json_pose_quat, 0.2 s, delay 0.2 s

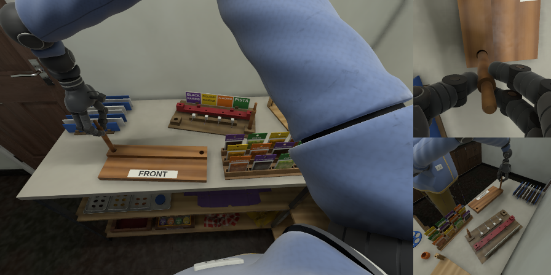R 713 215 175, -3 0 -100, -88 48 3, 6, tips 0 -15 176, 15 16 178, -15 12 177. Base. Camera 133 -27 635, 64 -22 -74, -32 -95 0
{"arm": {"position": [0.713, 0.215, 0.175], "rotation": [0.013, 0.509, -0.861, -0.010], "gripper": 0.006, "thumb": [0.000, -0.015, 0.176], "index": [0.015, 0.016, 0.178], "middle": [-0.015, 0.012, 0.177]}, "base": [0.000, 0.000, 0.000]}

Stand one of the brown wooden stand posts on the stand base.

{"arm": {"position": [0.713, 0.214, 0.156], "gripper": 0.000, "thumb": [0.000, -0.002, 0.171], "index": [0.015, 0.002, 0.173], "middle": [-0.015, 0.006, 0.175]}}
